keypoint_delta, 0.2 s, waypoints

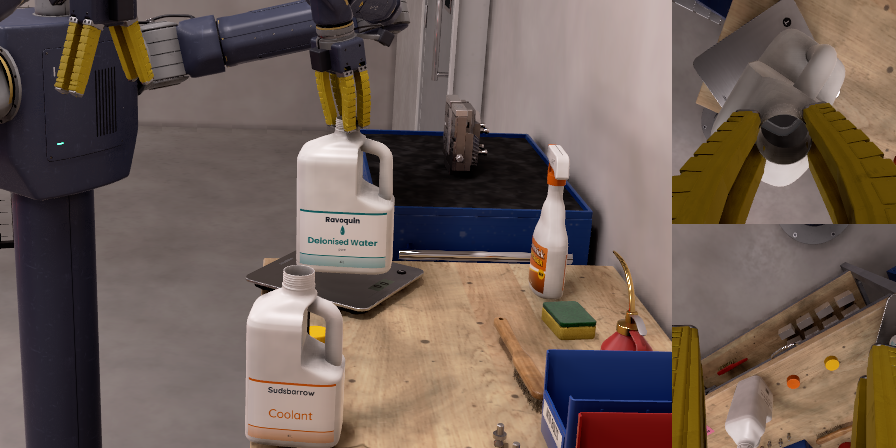R -336 352 1662, 0 100 0, 59 0 80, 110. L 38 443 1878, 17 98 10, 56 -1 -83, 29. Camera 760, 1 32 95, 100 -4 0

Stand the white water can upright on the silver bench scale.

R500500500499500500499500500 L486501531483500526508499481
